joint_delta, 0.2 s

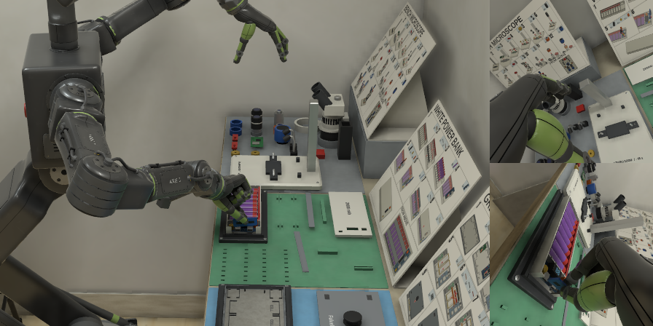R joints 72 86 -98 133 52 -20 -21, 396 -237 841, 56 -4 -83, 24 96 11, 0, tips 15 38 125, 17 51 125, 6 45 63, -10 43 56, -22 42 51. L joints 113 28 -81 100 78 -95 71, 490 67 1117, 0 0 -100, -100 0 0, 96, tips 15 12 123, 21 -106 124, 4 -106 125, -13 -107 122, -28 -104 102. Torso joints 352. Base. Camera 112 -1842 1743, 16 89 -43, 98 -17 1

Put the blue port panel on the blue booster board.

R477493508509403484601500t501511497i501492497m500500500r500500500l501499500 L500500500499500500500500 B500500500
